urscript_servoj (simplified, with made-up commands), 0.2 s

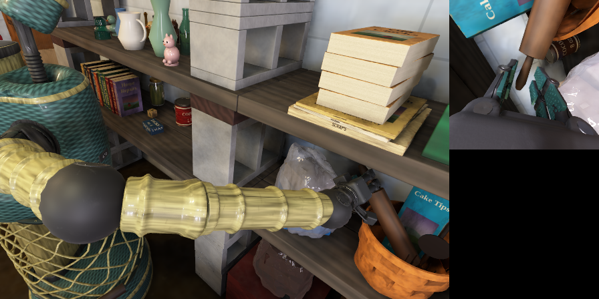R joints 115 34 48 74 45 -22 18, 1056 -134 244, 64 75 -19, -59 31 -75, 35. Torso joints 428. Camera 699 -748 701, -6 84 -54, 99 10 5
servoj([1.9990, 0.5959, 0.8432, 1.2906, 0.7825, -0.3923, 0.3122])
rq_move(175)
set_torso([0.428])

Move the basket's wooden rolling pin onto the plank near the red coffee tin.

servoj([1.9923, 0.5876, 0.8486, 1.2817, 0.7858, -0.3888, 0.3104])
